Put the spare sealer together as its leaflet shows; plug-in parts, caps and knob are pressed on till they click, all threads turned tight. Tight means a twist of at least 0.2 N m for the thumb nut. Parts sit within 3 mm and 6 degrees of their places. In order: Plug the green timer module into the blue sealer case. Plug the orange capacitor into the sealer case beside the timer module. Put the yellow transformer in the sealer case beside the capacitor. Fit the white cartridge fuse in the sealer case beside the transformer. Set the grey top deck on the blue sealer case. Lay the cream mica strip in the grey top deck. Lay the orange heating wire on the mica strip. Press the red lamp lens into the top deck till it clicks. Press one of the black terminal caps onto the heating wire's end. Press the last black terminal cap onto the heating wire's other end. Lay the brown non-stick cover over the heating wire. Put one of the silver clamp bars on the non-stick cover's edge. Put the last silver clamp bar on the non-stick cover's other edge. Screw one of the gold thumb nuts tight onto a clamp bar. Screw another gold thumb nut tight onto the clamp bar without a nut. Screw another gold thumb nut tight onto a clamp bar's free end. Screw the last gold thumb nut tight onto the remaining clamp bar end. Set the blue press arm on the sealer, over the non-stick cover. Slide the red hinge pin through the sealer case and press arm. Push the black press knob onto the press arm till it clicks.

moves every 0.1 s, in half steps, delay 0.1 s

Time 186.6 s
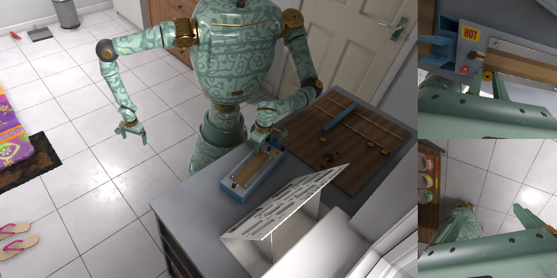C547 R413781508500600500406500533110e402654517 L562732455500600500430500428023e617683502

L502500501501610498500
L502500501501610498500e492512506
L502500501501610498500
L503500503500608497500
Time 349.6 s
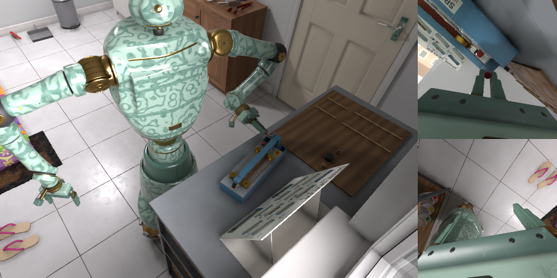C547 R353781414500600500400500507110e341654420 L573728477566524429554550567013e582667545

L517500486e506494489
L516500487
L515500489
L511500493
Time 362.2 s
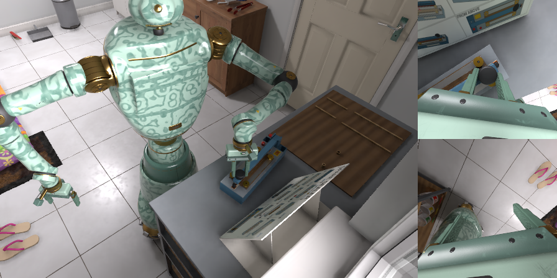C547 R353781414500600500400500507110e341654420 L538724415502597474401499489038e582665486

hold
L500498500500500500511
hold
hold
hold
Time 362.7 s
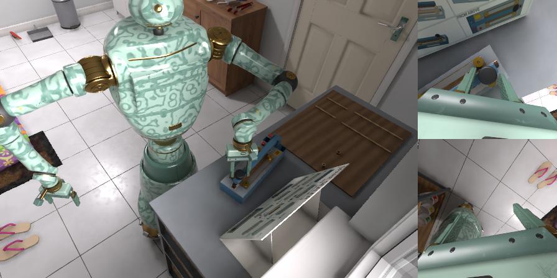C547 R353781414500600500400500507110e341654420 L538723415502597474401499489049e582664486

L502492501
L500476503
L495460506
L488446511
L478434521500500500517
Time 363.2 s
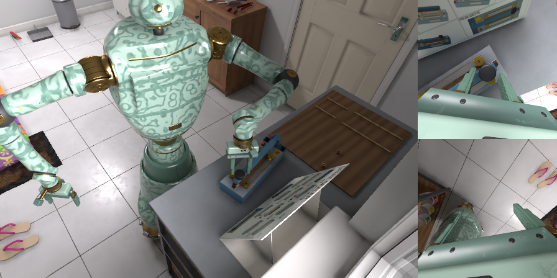C547 R353781414500600500400500507110e341654420 L538717416502597474401499489049e583660485

L466420532
L460418539
L459428541
L464452535
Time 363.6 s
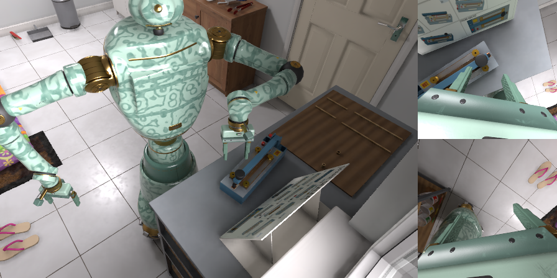C547 R353781414500600500400500507110e341654420 L531701423502596474401500489066e584649484

L474476525
L486494514
L492500506
hold
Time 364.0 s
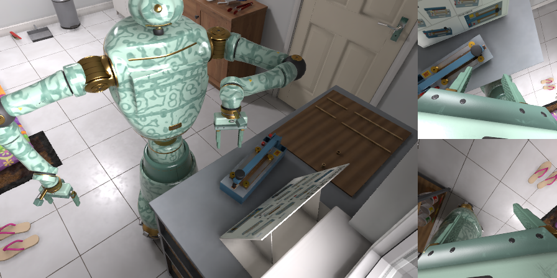C547 R353781414500600500400500507110e341654420 L526696427502597474401499489066e584646482

hold
hold
hold
hold
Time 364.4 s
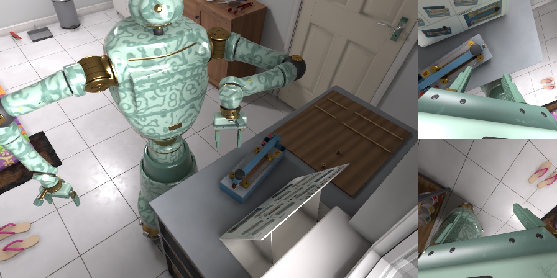C547 R353781414500600500400500507110e341654420 L526696427502597474401499489066e584646482

hold
hold
hold
hold
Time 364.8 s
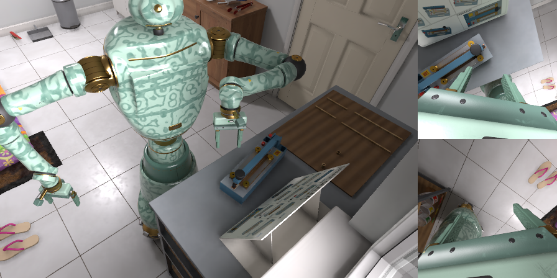C547 R353781414500600500400500507110e341654420 L526696427502597474401499489066e584646482

done
